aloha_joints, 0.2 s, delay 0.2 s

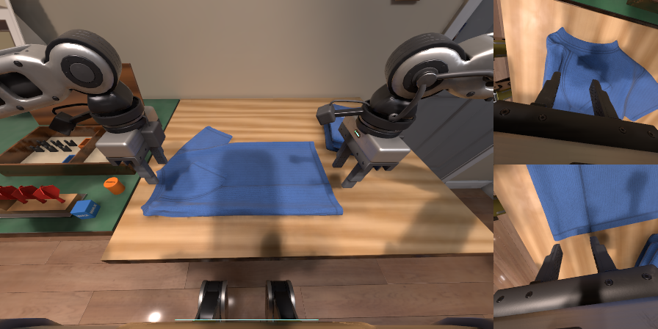R joints 122 57 -117 127 -76 80 -26, 342 -212 919, 0 0 -100, 100 1 0, 45. L joints 92 56 -82 125 96 -97 -21, 352 199 921, 0 0 -100, 100 1 0, 48. Torso joints 331. Base. Head 0 49. Camera 118 0 1202, 66 0 -75, 0 -100 0
[1.600, 0.983, -1.438, 2.179, 1.680, -1.690, -0.358, 0.43, 2.136, 0.998, -2.049, 2.223, -1.325, 1.399, -0.447, 0.41, 0.331, 0.000, 0.000, 0.000, -0.001, 0.851]

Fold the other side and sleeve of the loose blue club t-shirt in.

[1.606, 0.811, -1.467, 1.871, 1.634, -1.686, -0.496, 0.43, 2.070, 0.896, -2.025, 2.002, -1.311, 1.397, -0.566, 0.41, 0.332, 0.000, 0.000, 0.000, -0.001, 0.851]
